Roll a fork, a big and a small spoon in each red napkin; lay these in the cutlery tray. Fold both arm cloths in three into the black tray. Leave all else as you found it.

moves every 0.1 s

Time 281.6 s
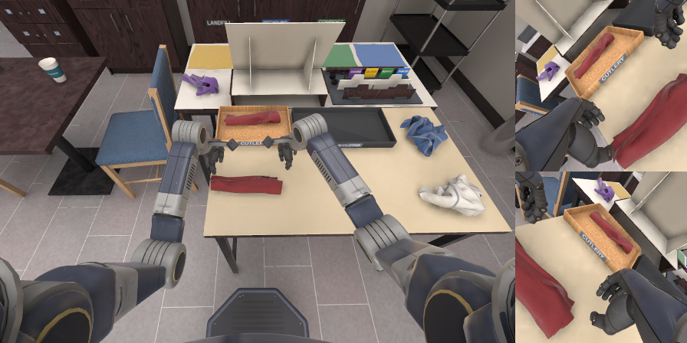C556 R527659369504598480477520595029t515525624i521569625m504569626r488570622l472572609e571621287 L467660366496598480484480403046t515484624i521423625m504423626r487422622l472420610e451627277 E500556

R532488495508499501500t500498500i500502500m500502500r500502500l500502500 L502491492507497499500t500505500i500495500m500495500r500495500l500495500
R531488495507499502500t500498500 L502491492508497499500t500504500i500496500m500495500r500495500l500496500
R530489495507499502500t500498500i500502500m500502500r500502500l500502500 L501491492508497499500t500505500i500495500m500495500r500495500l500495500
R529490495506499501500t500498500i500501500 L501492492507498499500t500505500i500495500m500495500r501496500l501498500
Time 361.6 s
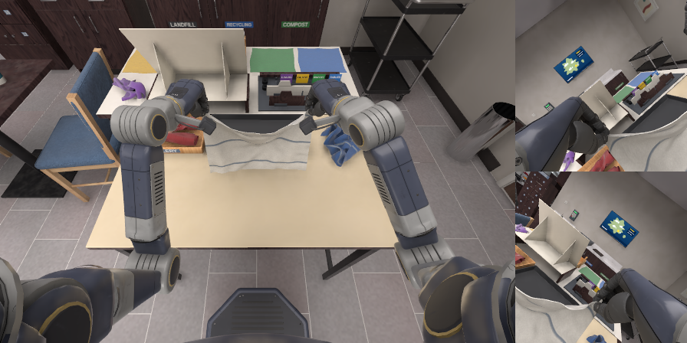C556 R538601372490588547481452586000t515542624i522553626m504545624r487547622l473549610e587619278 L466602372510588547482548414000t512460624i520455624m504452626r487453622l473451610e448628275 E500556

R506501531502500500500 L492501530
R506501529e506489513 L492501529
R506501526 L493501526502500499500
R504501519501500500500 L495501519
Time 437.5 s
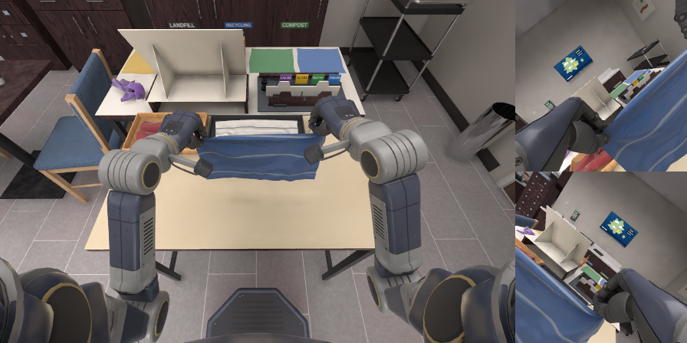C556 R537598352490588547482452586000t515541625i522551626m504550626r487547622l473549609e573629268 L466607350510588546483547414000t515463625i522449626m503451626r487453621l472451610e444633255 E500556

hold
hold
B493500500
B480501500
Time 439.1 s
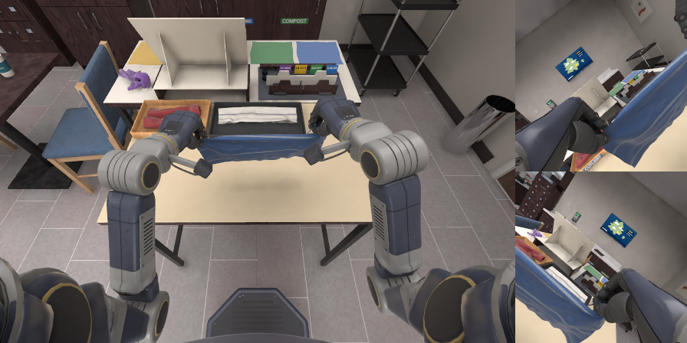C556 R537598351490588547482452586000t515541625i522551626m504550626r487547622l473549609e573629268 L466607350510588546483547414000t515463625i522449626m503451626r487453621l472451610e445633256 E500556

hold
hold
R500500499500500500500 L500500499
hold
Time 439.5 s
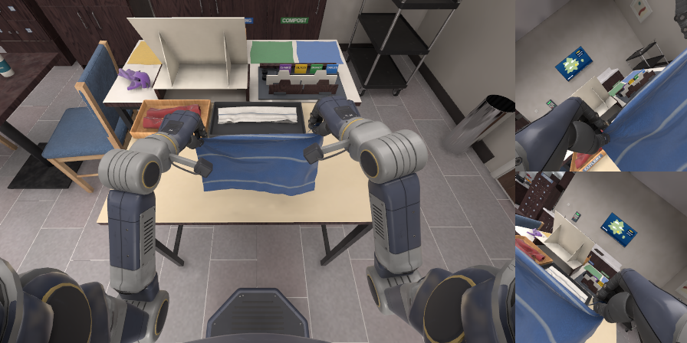C556 R537599351490588547482452586000t515541625i522551626m504550626r487547622l473549609e573629267 L466607350510588546483547414000t515463625i522449626m503451626r487453621l472451610e444633255 E500556

R500500496
R501504496 L499502496
R501510494 L499506495
R500515490499500499500 L499509492499500500500
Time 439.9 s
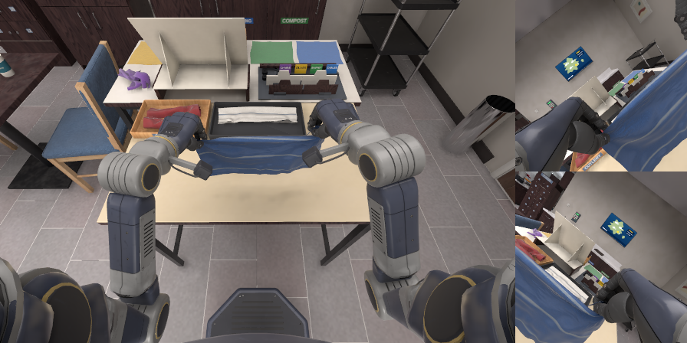C556 R537599351489588547482452586000t515541625i522551626m504550626r487547622l473549609e571630265 L466608349510588546482547414000t515463625i522449626m503451626r487453621l472451610e445633253 E500556

R500519487498500499500 L499511488
R500522486 L499513486499500501500
R499523486499499499500 L499514487498500501500
R499523487498499499500 L499514488
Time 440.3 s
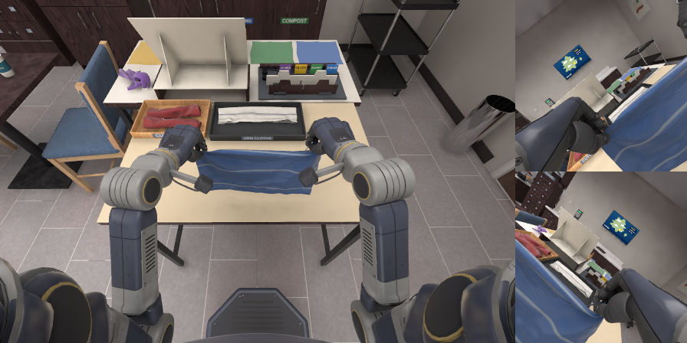C556 R537608346490589545482454587000t515541625i522551626m504550626r487547622l473549609e562634250 L466613345509589545482545413000t515463625i522449626m503451626r487453621l472451610e449634244 E500556

R499523490 L499514492499500500500
R500522496499500500500 L499515497498500500500
R500520503499500499500 L499516503
R500518509498500499500 L500517509499500500500
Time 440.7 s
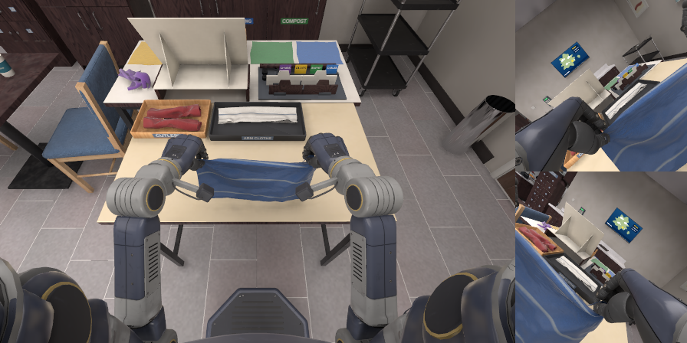C556 R536619344491590543481456588000t515541625i522551626m504550626r487547622l473549609e553633240 L466620343509590542482543412000t515463625i522449626m503451626r487453621l472451610e452633239 E500556

R501518514 L500519514498500500500
R501519517498500500500 L500519517498500501500
R500520520497500500500 L500519520498500501500
R500520521497500499500 L500520522497500501500
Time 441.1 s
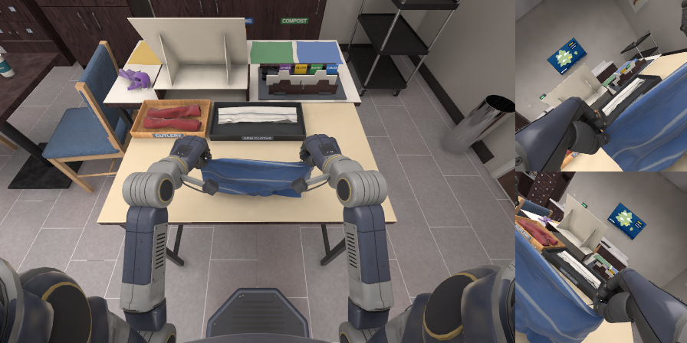C556 R536627350491591540481459589000t515541625i522551626m504550626r487547622l473549609e556634243 L466628349508591540482541410000t515463625i522449626m503451626r487453621l472451610e451634242 E500556

R500521523497500499500 L500521523497500500500
R500521524497500499500 L500521523497500500500
R500521524497500500500 L500521524497500501500
R500521523497500500500 L500521524497500501500
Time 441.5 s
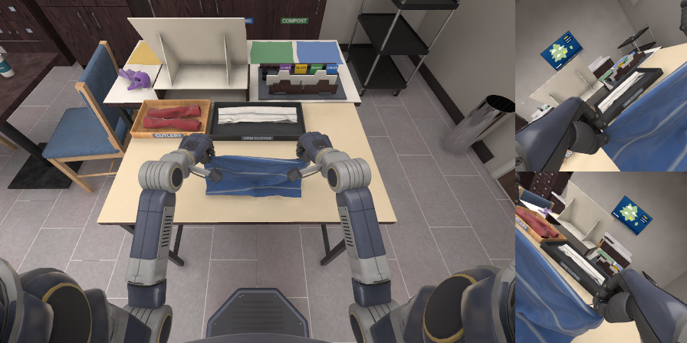C556 R536638361492594535480465591000t515541625i522551626m504550626r487547622l473549609e563633252 L466639361507594534481535408000t515463625i522449626m503451626r487453621l472451610e447634250 E500556

R501521523497500499500 L500521523497500501500
R500520524497500499500 L500521523497500501500
R500520523497500499500e516493525 L500520523497500501500
R500519522497500499500 L500519522497500500500
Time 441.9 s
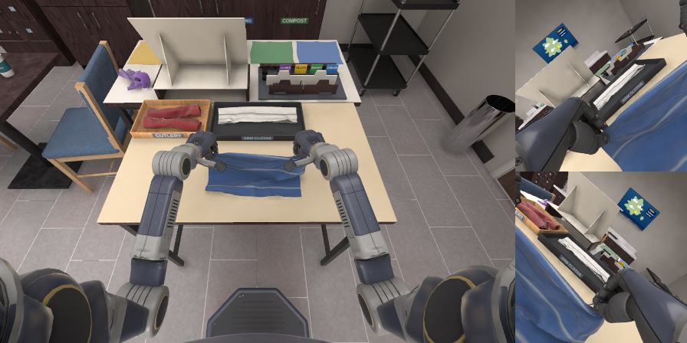C556 R536646370493595530480469593000t515541625i522551626m504550626r487547622l473549609e569631261 L465647369506595530481531407000t515463625i522449626m503451626r487453621l472451610e444633259 E500556

R501518522497500500500 L500519521497500500500
R500518521497500500500 L500518521497500501500
R501517521497500499500 L500518521497500501500
R500517521497500499500 L500518521497500501500
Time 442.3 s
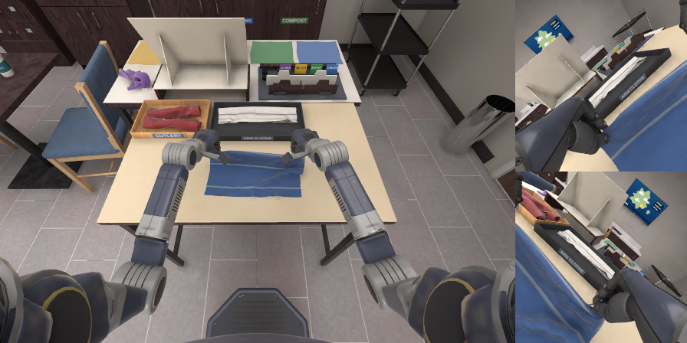C556 R536656380495597525479475595000t515541625i522551626m504550626r487547622l473549609e572628271 L465657380505597525481525405000t515463625i522449626m503451626r487453621l472451610e441630268 E500556

R500517521497500499500 L500518521497500501500
R500518521497500500500 L500518521497500501500
R501517521497500500500 L500517520497500500500
R501515520497500499500 L500516519497500500500
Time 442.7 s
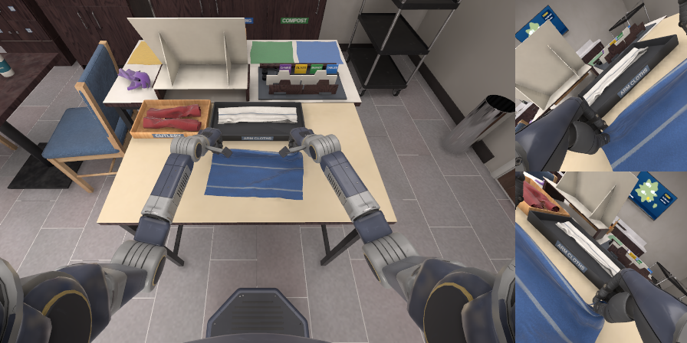C556 R536665389495598520479480596000t515541625i522551626m504550626r487547622l473549609e573624281 L465665389504598520481520404000t515463625i522449626m503451626r487453621l472451610e440626278 E500556

R500512516498500499500 L500513515498500501500
R500508511499500500500 L500508510499500501500
R500504506 L500504506
hold
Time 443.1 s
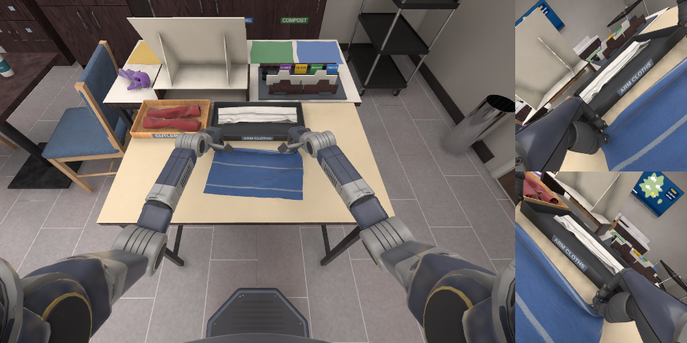C556 R536669394496598517479482596000t515541625i522551626m504550626r487547622l473549609e572620287 L465670394503598517480517404000t515463625i522449626m503451626r487453621l472451610e440623283 E500556

hold
hold
hold
R500499499499500500500
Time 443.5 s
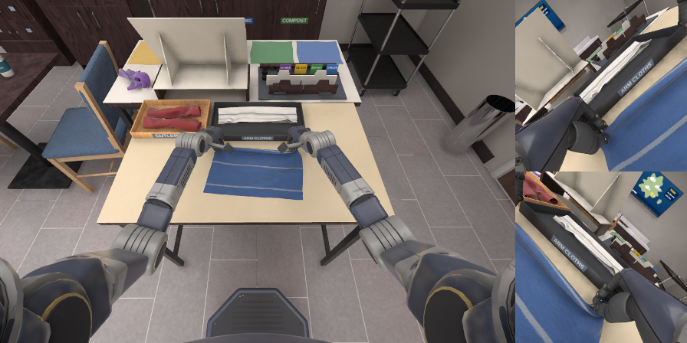C556 R536669395496598517479482596000t515541625i522551626m504550626r487547622l473549609e572620287 L465670394503598517480518404000t515463625i522449626m503451626r487453621l472451610e440623284 E500556

Rt501515494i498492497m501496497r500502500l499502500 Lt501483494i498508497m501504497r500498501l500498500
Rt501505498i498499499m500501499r500505500l499505500 L500499499t500491497i499502498m501499498r500494501l500496500
R501499499t500498499i499503499m500505499r500508500l500507500 Lt500498499i499494501m501495499r500492500l500493500
Rt500497500i499503499m500505499 Lt500499499i500496499m501495499l500494500
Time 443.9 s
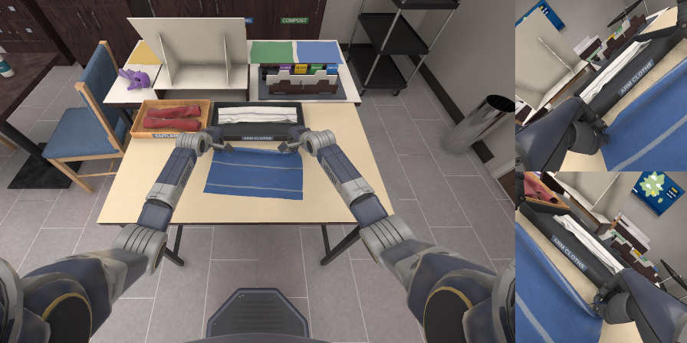C556 R536669395496599517479483596000t516541624i521554626m504552625r487552622l472554609e572620288 L465670394503598517480518404000t515463625i521448626m504448626r487448622l472447610e440623284 E500556

Rt499496500m500505500r500504500l500504500 Lt500498499i500495499m500496499l500495500
Li500496498m500498500
Rm500501500 Li500497499r500499500
R499499499t500497500i500503500m500502500r500503500l500504500 Lt500503500i500497500m500497500r500496500l500497500
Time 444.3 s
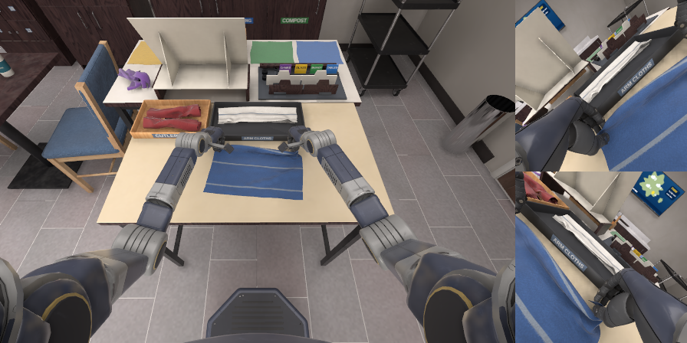C556 R536669395496599517479483596004t515537624i521556625m504557625r487556622l472558609e572620288 L465670394503598517480518404004t515462624i521442625m504444625r487444621l472442610e440623284 E500556

R499498500t500498500 L501499499i500499501
Rt500497500i500504500m500503500r500504500l500504500 L501498500t500505500i500497501m500496500r500495500l500495500
R500498501t500496500i500504500m500504500r500505500l500504500 Lt500504500i500497500m500496500r500496500l500496500
R500498501 L500498500t500504500i500497500l500496500
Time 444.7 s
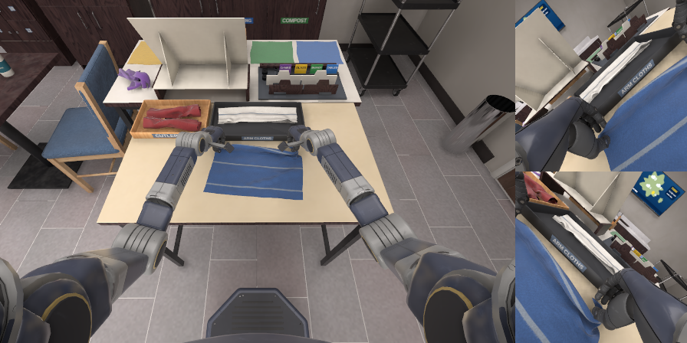C556 R536669395496599517479483596013t515533624i521561625m504561625r487561622l472563609e572619288 L465670394503598517480518404013t515467624i521439625m504439625r487438621l472437610e440623284 E500556

R500497501t500494500i500505500m500505500r500505500l500505500 L500498500t500505500i500495500m500495500r500495500l500495500
R500497501t500497500m500503500r500503500l500503500 L500497500i500497500r500497500l500497500
R500495501t500494500i500506500m500506500r500506500l500506500 L500495500499501500500t500506500i500495500m500494500r500494500l500495500
R500493501499500499500t500497500i500503500m500503500r500503500l501503500 L500492500t500503500m500497500r500497500
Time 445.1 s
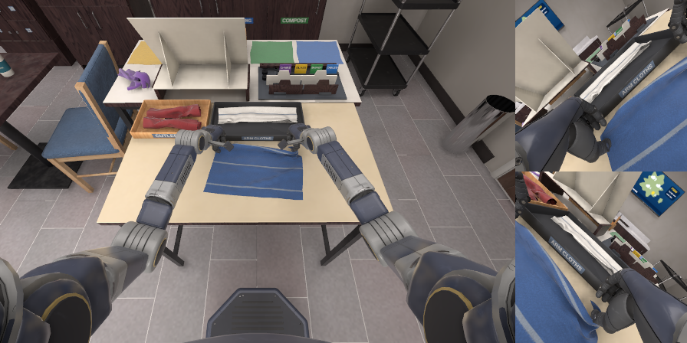C556 R536667396496599516479483596024t515527624i521566625m504566625r487567622l472569609e572619289 L465668395504599516480517404024t515473624i521434625m504433625r487433621l472431610e440622285 E500556

R499487501t500495500i500505500m500505500r500505500l501505500 L500487500499500500500t500505500i500495500m500496500r500495500l500495500
R498483501499500500500r500503500l500503500 L500482500
R498479501498500500500t500496500i500504500m500504500r500504500l500504500 L500479499499500500500t500504500i500496500m500496500r500496500l500497500
R498479499t500497500l500503500 L500479498498500500500t500503500i500497500l500497500e495495507
